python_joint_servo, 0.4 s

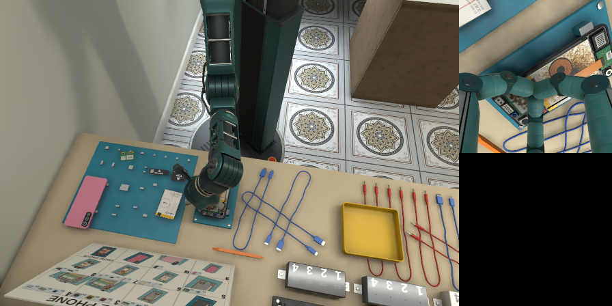R joints -51 31 73 -36 -100 -118, 401 305 40, -17 -13 -98, -92 38 11, 1, tips 0 -10 136, 5 3 135, -9 5 136. Torso joints 650. Base. Camera 547 580 860, -31 -37 -88, -74 67 -1
arm.servo_j([-0.888, 0.539, 1.268, -0.623, -1.743, -2.065])
arm.gripper.move(0.001)
arm.move_thumb(0.000, -0.010, 0.136)
arm.move_index(0.005, 0.003, 0.135)
arm.move_middle(-0.009, 0.005, 0.136)
torso.move(0.650)
base.move(0.000, 0.000, 0.000)

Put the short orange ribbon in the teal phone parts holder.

arm.servo_j([-0.874, 0.532, 1.300, -0.624, -1.757, -2.092])
arm.gripper.move(0.000)
arm.move_thumb(0.000, -0.008, 0.134)
arm.move_index(0.002, 0.001, 0.133)
arm.move_middle(-0.006, 0.003, 0.133)
base.move(0.000, 0.000, 0.001)
